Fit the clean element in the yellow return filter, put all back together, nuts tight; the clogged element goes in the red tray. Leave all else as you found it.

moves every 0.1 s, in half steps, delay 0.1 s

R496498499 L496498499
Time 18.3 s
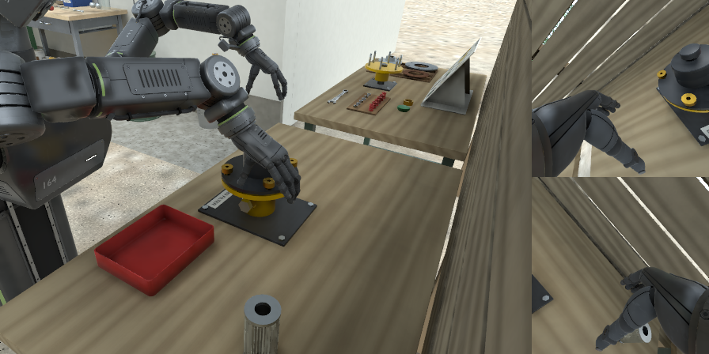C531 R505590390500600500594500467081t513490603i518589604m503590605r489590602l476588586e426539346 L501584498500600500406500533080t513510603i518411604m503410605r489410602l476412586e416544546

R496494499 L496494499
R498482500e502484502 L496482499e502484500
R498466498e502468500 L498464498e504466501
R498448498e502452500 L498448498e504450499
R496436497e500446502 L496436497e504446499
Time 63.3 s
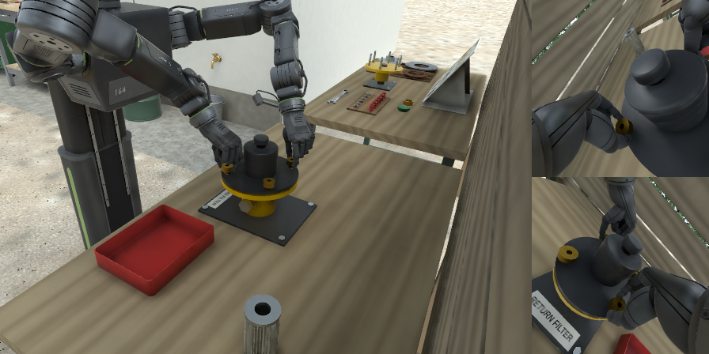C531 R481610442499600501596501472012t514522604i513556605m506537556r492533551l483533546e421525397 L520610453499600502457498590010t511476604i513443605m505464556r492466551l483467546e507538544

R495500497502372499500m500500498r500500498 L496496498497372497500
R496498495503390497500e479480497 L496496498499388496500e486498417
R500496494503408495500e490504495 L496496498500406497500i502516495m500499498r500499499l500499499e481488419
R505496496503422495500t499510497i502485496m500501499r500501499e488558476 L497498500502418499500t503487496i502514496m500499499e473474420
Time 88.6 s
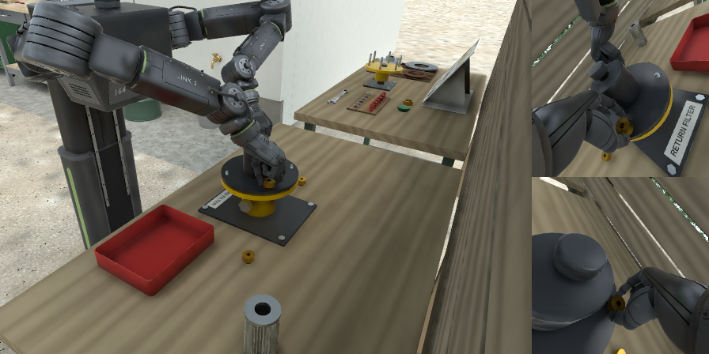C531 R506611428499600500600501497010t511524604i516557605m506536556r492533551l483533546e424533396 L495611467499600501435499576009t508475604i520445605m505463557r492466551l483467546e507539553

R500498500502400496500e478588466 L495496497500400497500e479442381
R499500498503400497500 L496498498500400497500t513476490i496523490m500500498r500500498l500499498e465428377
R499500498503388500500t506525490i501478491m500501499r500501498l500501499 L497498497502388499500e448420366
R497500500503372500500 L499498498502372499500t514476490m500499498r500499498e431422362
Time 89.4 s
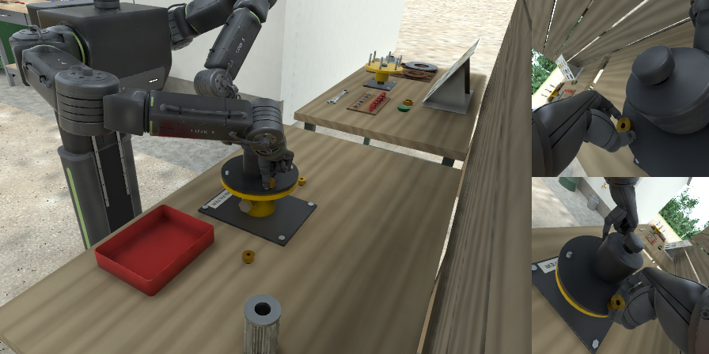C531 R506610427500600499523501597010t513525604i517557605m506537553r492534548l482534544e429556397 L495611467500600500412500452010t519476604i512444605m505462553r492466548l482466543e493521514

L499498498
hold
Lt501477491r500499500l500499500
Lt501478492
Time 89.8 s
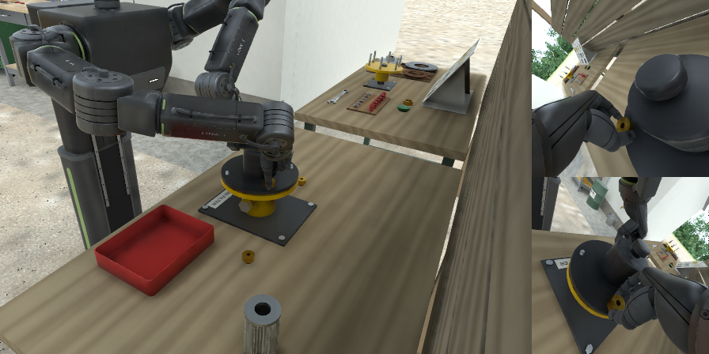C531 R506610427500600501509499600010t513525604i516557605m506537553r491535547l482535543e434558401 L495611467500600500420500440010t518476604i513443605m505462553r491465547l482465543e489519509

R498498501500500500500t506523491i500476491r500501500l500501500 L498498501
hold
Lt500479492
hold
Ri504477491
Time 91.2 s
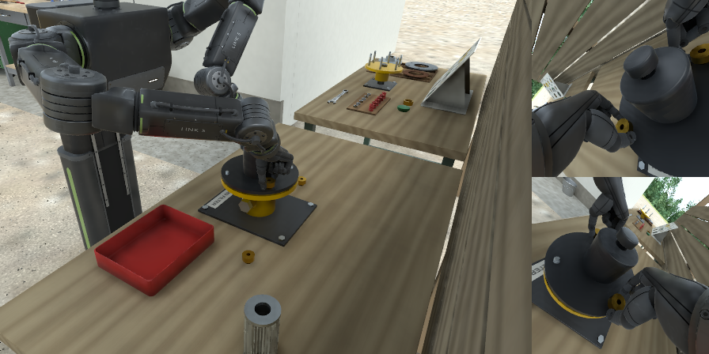C531 R506611427499600498559502581014t516523604i512560605m506537553r491536547l482535543e425554394 L495610467500600501401500490013t518478604i512441605m505462553r492464547l482464543e490515514

R498496507502614496500t500497500i499501500 L495500504498614501500t500503500i501497500e561542617
R495496507503606497500e502424514 L495500504498608501500t499503500i500499500e561564627
R495496507503608497500t499497500i500501500m500499503r500500502l500498502e508474509 L498498504497610500500t498503500m500501503r500501502l500501501e555578637
R498496504503614497500t498497500i501500500m500499506r500499503l500499502e518508511 L501498504497614500500t497502500m500500505r500502505l500502504e540576629
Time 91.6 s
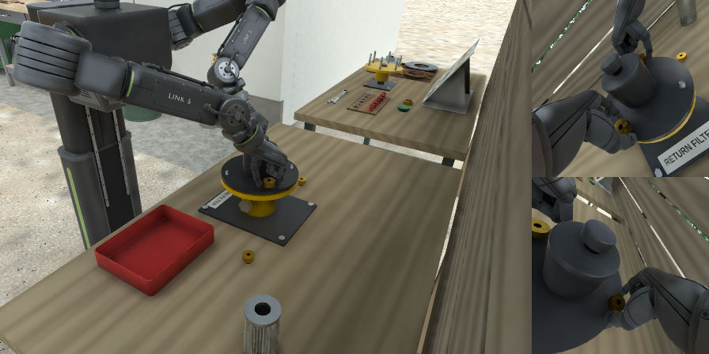C531 R506611428498600499597502525017t516520604i512562605m506537553r491536547l482535543e421539392 L495610467499600501417499556017t518481604i513439605m505462553r492464547l482465543e500521533

R503494500499624496500l501498505 L501500504497622500500t497502500m500500505l500501503e524566617
R504494499499632496500t497502500m499500507r500498507l501499506 L500500503498628501500t496499500i500501500m500500507r500501506l501502506e507528579
R502496499499620496500t498504500 L501498502498618501500t497496500i500504500e495488534
R500496500497602497500e560498554 L504496499496600501500i500499500r500500503e494482505
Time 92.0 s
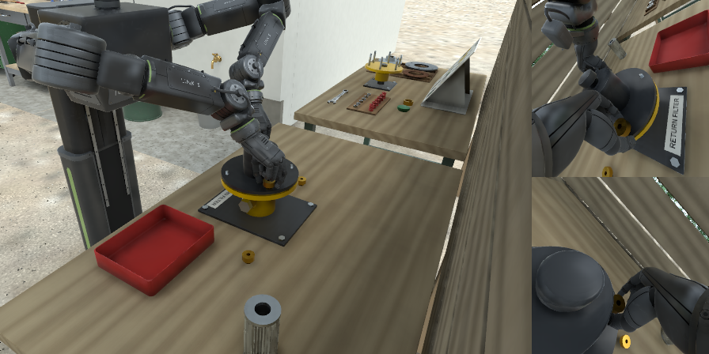C531 R506611428499600501589501455018t513519604i513562605m505536561r492534553l482533549e425539395 L494611467500600503475497597018t513482604i512439605m505463560r492466553l482467548e505531552

R497498500499588498500t500504500 L505494496494582500500t500496500i500499500l500500501e506524513
R497498500498566501500t500501500i500498500 L503494495494560500500t500501500i500502500
R498498501498514501500t501505499i500493499m500500499r500500499l500500499 L499496498497512500500t501496499i501508499m500500499r500500499l500500499e506526510
R498498501498464501500t502511497i501488497m501500497r500500497l500500498 L498500501498466501500t501490497i502513497m500500497r500500498l500500498e500502503
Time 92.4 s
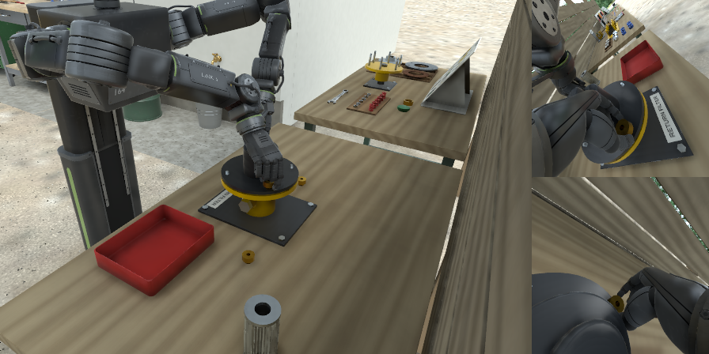C531 R506610428501600500559500419016t511520604i513561605m505536563r492534555l482533550e434539403 L495610467500600501520499598015t513479604i513440605m505463562r492466555l482468550e505532555

R497500500500430500500t503516496i502485496 L493500501500432500500t501484496i502516496r500500497l501500498e501508504
R496498498500404500500m500500497l501500498e447492453 L492500499500406500500i502516495m500500497l501499498
R497498500500386500500t501516496i502487497m500500497r500500498l501501498 L496498498499384498500t503487497m500500497r500500498l501499498
R497498500500378500500r500500498 L500496497496374498500r500500498l500500498
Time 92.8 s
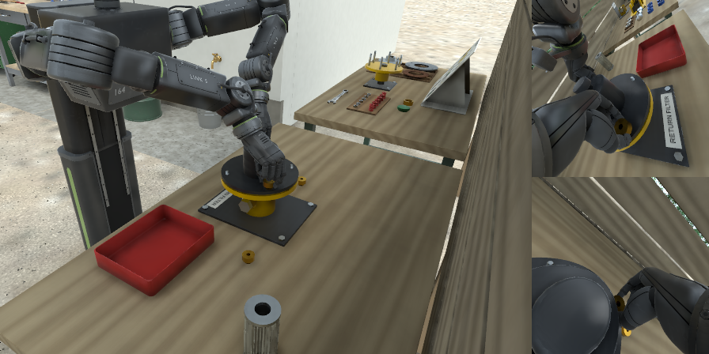C531 R506610428500600500587500450012t514522604i513556604m505536559r492533553l482533548e429538399 L495611467499600502480498598010t510476603i513442605m505463559r492466552l483467548e505534556

R496500501501378502500t499516495m500500497r500500498l500500498 L500496497495376497500t506488497m500500497r500500498l500500498e510530436
R497500500502384499500t499515496r500500498l500500498 L499498498497382497500r500500498l500500498e501496406
R499498498503390497500 L497498500499388498500e487460387
R500498497503394497500t501513496i502484495m500500498r500500498l500500498e493558485 L497498500500392497500t503486496i501514496m500500498r500500498l500499498e472434376
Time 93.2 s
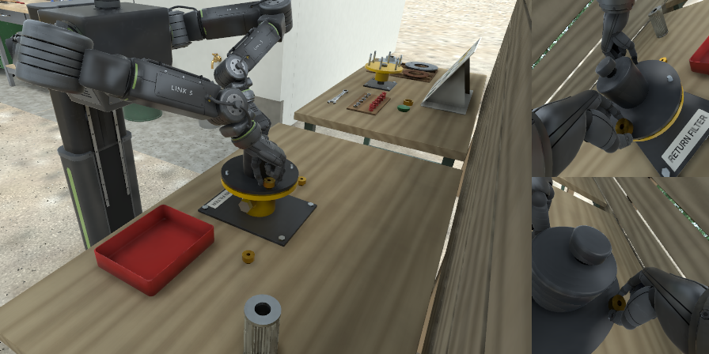C531 R506611428498600499598502519010t512524604i513558605m505536556r492533550l482534545e421538392 L495610467499600500420499561011t512477604i514443605m505463555r492466550l482467545e507539548

R500498497503388497500 L497498500503388497500e453422363
R500500500503374497500 L497498500503376497500e435418358
R498498501504364499500t498514496m500501499r500501499l500501499 L498498501503364497500t504486496m500499499r500499499l500499499e422426361
R498498501506358500500t497513496i501486496 L498498501502360496500t503487496m500499499e419442375
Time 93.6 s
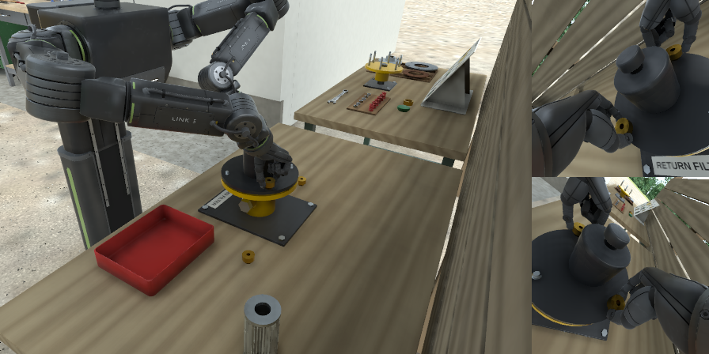C531 R506610427499600498565502576010t515524604i513557605m505536554r492533548l482534544e422549391 L495611467498600500400498497010t512476604i513443605m505463554r492466548l482466544e501527526

R497498503507414499500t499506498i501493498 L498498501502416496500t501494499i501507499e427448412
R498498504504504499500t500499500i500499500m500499501r500499501l500499500 L498498501500504497500t499500500i500499500m500501501r500501501l500501501e455450470
R497498503502584499500t501498500i501500500 L498498501500582500500t499501500i500499500m500501501e496466530
R497498503499624498500t500498500i500501500 L497498503501624502500t500501500i500498500e542500583
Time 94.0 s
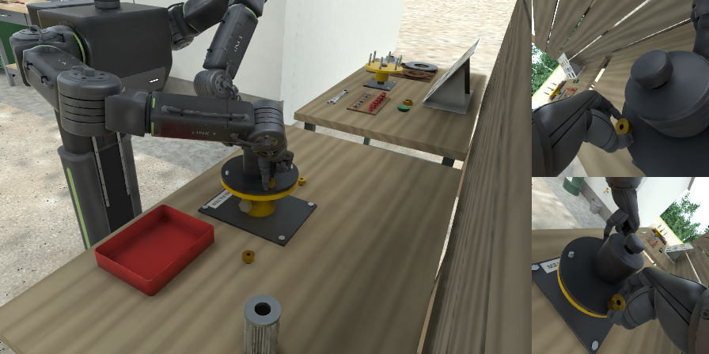C531 R506610427500600499535501594012t514523604i513559605m505536554r492534548l482534543e429556397 L495610466500600500407500463013t513478604i512442605m505463554r492466548l482466543e489517511

R498498504502630499500t500497500i500501500 L495498504500630500500t499502500i500498500e561522608
R500498506503620497500 L498498504500620500500e560532612
R497496505503608497500e499402517 L498498504499610498500e555546613
R494496505503604497500t500497500m500500503r500500502l501499502e506442516 L497498503499608498500t500503500m500500503r500500502l500500501e553564623
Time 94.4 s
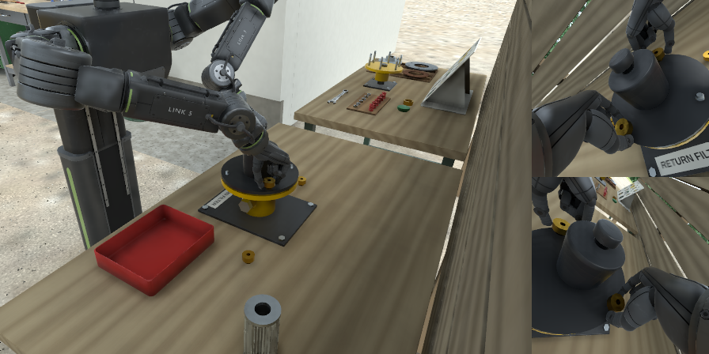C531 R506611427499600499589502546016t514520604i513561605m505536554r492533549l482534543e421544391 L495610467499600501406499534015t512480604i512440605m505463554r492467549l482466544e496518526

R495496504503608497500t499497500m500500505r500501504l501499504e513486512 L497498503497610500500m500500505l501501503e548578633
R500496503502616496500m500500505 L500498503497614500500m500500505r500499504e533578624
R503496500499628496500m500501504r500500503 L501500504498624501500m500500504r500500503e517556602
R502496499499628496500t499504500i499500500m500501504r500500503l500500503 L500500503498626501500t500495500i500504500m500500504r500500504l500500504
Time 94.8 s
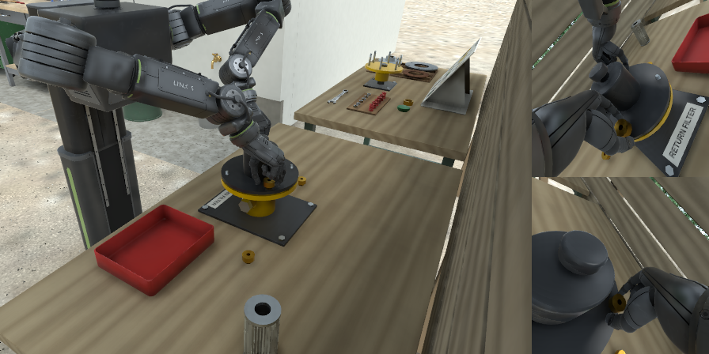C531 R505611428499600501599502484019t513518604i513562605m505536559r492534552l482532547e422537393 L494610467499600502446498584018t512482604i512439605m505463559r492466552l482467547e504528546

R502494499497610497500 L501498502496610501500
R500496500499590498500e554500551 L505494496494588500500i501500500e492474494
R497498500499578498500t500500501 L505494493493574498500t501499500i501503500e509532513
R498498501500556500500t501503499i501495499m500500499 L502494496496552498500t501495499i501508499m500500499r500500499l500500499e518568527
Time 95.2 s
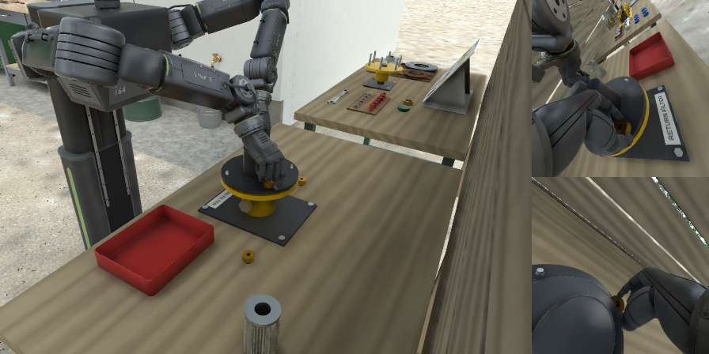C531 R506610428500600500570500429017t512520604i512562605m505537563r492534555l482532550e431538400 L495611467500600502507498600014t513478604i513440605m505463562r492466555l482467550e503527552

R500500503498510501500t502509498i502489498m500500497r500500498l500501499e510496512 L500498500497508500500t500487497i501514497m500500497r500500498l500500498
R498500501498464501500t502515496i502485496l501500498 L501498502498464501500t500484495i502514495r500500497l501500498e491468487
R496498498500436500500t502514496i502486496m500500497r500500497 L497498500501438502500m500500497l501500498
R496498498500414500500t501513497i501489498m500500497l501500498 L494500500501414502500t500484495i502516495m500500497r500500498l501500498
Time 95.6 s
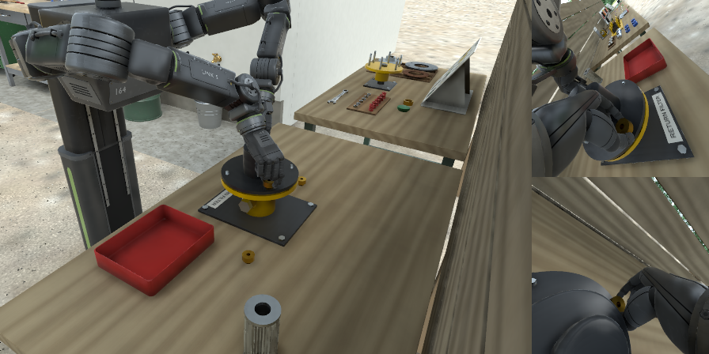C531 R506610428500600500568500427012t513523604i513557604m506537560r492534553l482533548e434537404 L495610467500600500509500600011t514477604i514443605m506463559r492466553l482467548e504531554

R497500500500390500500t500510498i501491498r500500498l500500498e441496450 L497498500500390500500r500500498l500500498
R497500500500378500500t499512497i501489497m500500497r500500498l500500498 L502496499497376497500t502485496m500500497r500500498l500500498
R497500500501376502500t500514496i502488496r500500498l500500498 L504496499496374495500e511534443
R496500498502382499500i502486496m500500497r500500498 L502496499497380497500m500500498r499500498l500500498e505512420
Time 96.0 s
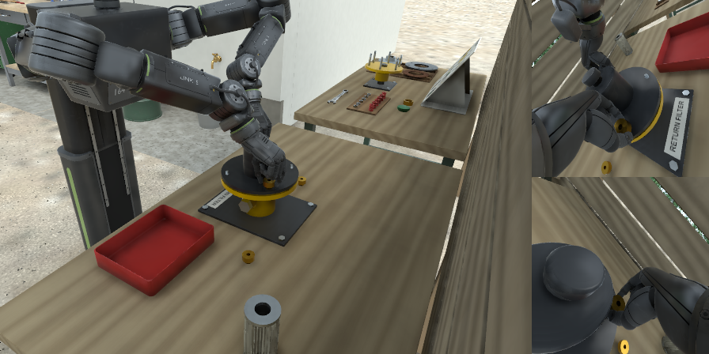C531 R506610428499600500598501481011t513524604i513558605m506537556r492534551l482533546e425536396 L495610467499600502449498586010t514476604i514443605m506463556r492467551l483467546e505533553

R500498500502390499500i502484496r500500498l500501498e476538476 L501498502497388497500m500500498e492476402
R503498500502396496500t500511497i502484496m500500498e482584473 L500498503499394498500e476450389
R502498499502394499500 L498498504500392497500t500487496i501513496m500499498r500499499l500499499e457430376
R499500498502380499500t500513496i502486496m500501499r499501499l500501499 L498498504502382499500t500486496i501514496e436422365
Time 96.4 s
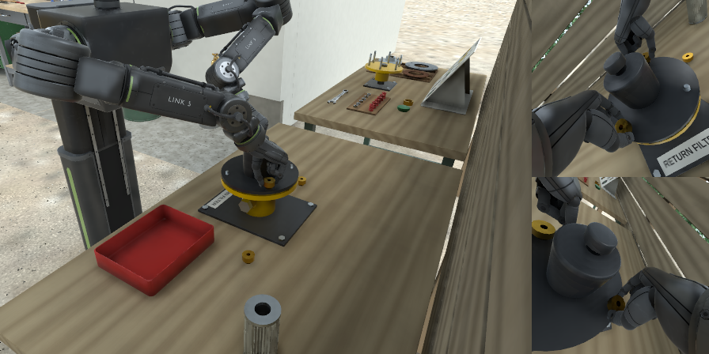C531 R506610428499600499590502544011t513523604i513557605m506537554r492533549l482534544e421541391 L495610466499600500407499537010t515476604i514444605m506463554r492467549l482467544e505532537

R497500500504368499500 L500498506502370499500i501515496r500499499l500499499e417422360
R497500503506360500500 L500498506502362499500t500486496r500499499l500499499e405430368
R497500503507374499500e584536570 L498498504502376499500i501516495e421458396
R497498505506416498500t497511497r500501499l500501499 L495498504500418500500
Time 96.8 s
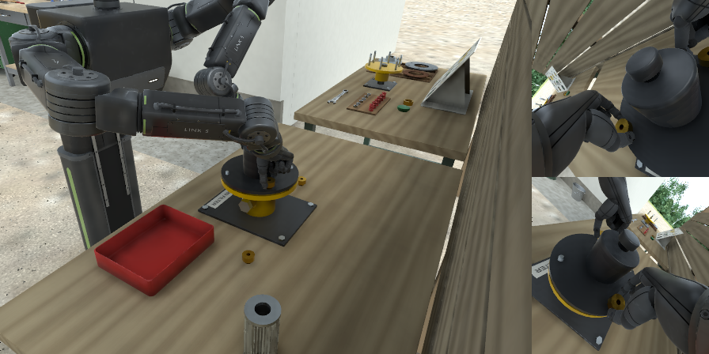C531 R506610427499600499535502594011t514525603i513559605m506538553r491534548l482535543e426555394 L495610466500600500407500463011t516477604i514444605m506462553r492465548l482466543e492519515

L495498504500460500500
R497498505500486500500
Lt498485495r500499499
hold
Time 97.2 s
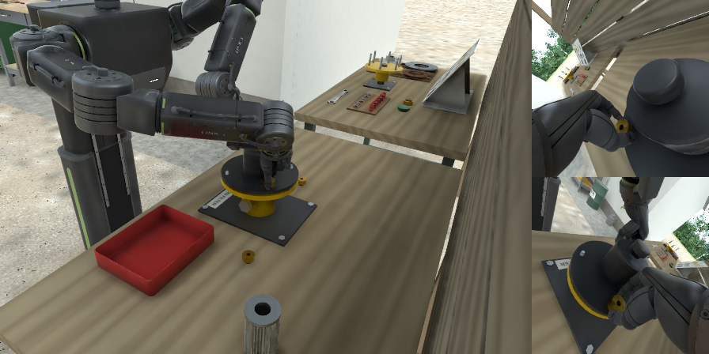C531 R506610428500600501509499600012t512524604i513558605m506538553r492535547l482535542e433557401 L496610466501600500420501440011t516476604i513444605m506462553r492465547l482465543e486516507

L497498503500500500500
hold
hold
Lt497486496
